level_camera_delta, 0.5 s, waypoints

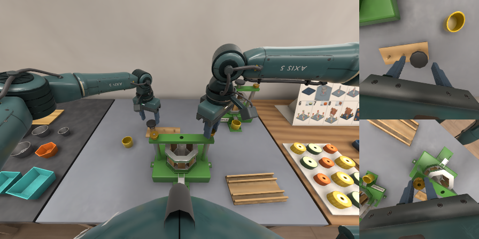R 98 304 272, 0 100 0, -71 0 -71, 27. L -143 427 460, 0 100 0, -93 0 36, 68. Base. Head 0 43. Camera 527, 0 68 73, 100 0 0

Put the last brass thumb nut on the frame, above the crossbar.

R499507501500500500473 B500500500
